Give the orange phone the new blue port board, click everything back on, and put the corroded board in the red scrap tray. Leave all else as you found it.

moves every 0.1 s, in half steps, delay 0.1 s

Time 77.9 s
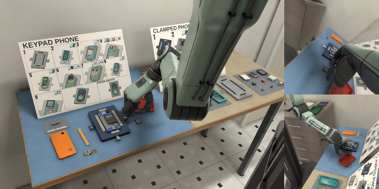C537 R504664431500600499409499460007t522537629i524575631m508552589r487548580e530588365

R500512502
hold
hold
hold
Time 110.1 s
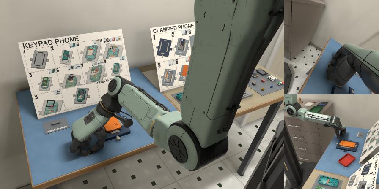C537 R463671390500600500408500462000t522542629i524570631m508552590r487549580e531592335

Rt500503500i501495500
Rt500500499i500498499m500500499r500500499
Rt500503497i500497497m500500497r500500497
Rt501506496i501495496m500499496r500500496
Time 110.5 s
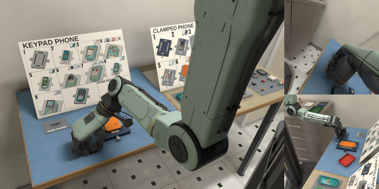C537 R463671390500600500408500462000t522543629i525567631m508552589r487549579e531592335

Rm500500496
R500498500t501507497i501494497m500500496r500500497
R500496500m500500496r500500497
R500494500m500500496r500500497
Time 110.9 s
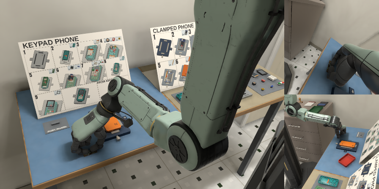C537 R463670390500600500408500462000t522543628i525568631m508552584r487549575e531592335

R500492500m500500496r500500497
R500488500m500500496r500501497
R500484500
R500482500m500501497r500501497
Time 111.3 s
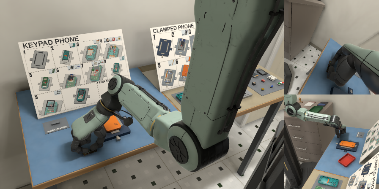C537 R463668390500600500408500462000t523543628i524568631m508552579r487549571e532592334

R500482500
Rm500501498r500501497
R500498500
hold
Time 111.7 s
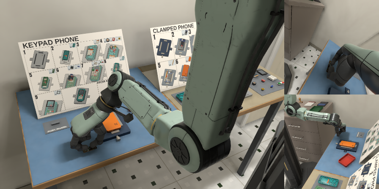C537 R463665390500600500408500462000t523543628i524568631m508553576r487551568e532591333

hold
R506476509
R514454522
R533466549500502500500
